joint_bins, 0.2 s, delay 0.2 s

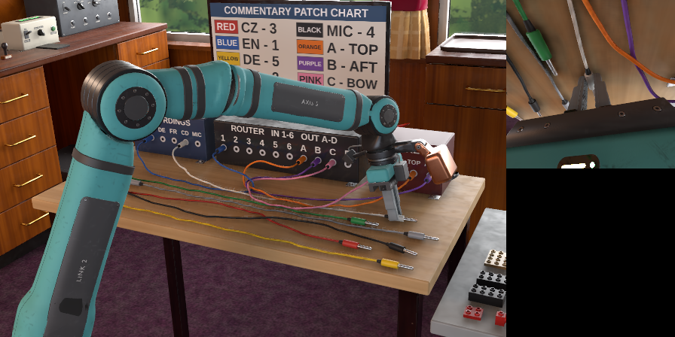R joints 15 19 90 -12 65 62, 820 -247 18, 7 -22 -97, 95 31 0, 13. Camera -293 -977 648, 64 68 -36, 71 -70 -5

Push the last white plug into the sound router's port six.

123 123 125 130 134 107 0
